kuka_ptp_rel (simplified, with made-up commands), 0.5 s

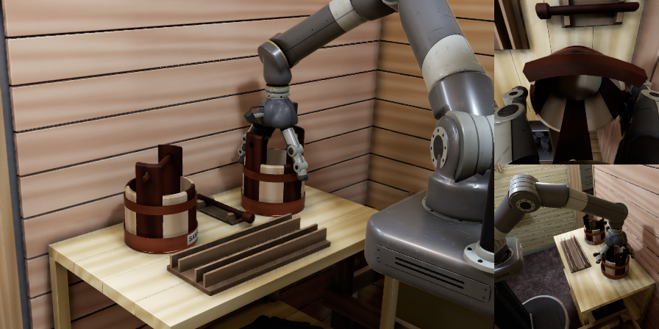R joints 41 48 34 82 -49 69 -11, 662 -205 111, 0 0 -100, 99 -13 0, 152, tips 0 -101 171, 30 96 175, 0 98 174, -30 95 175. Torso joints 805. Base. Camera -373 1008 630, 65 -69 -31, -73 -69 2

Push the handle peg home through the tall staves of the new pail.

PTP_REL {A1 0.43, A2 -1.76, A3 0.51, A4 -0.26, A5 0.84, A6 1.68, A7 -1.46}
SET_thumb({thumb_x 0.0, thumb_y 0.4, thumb_z 0.0})
SET_index({index_x 0.0, index_y 2.5, index_z -1.6})
SET_middle({middle_x 0.0, middle_y 0.1, middle_z 0.1})
SET_ring({ring_x 0.0, ring_y 2.6, ring_z -1.8})
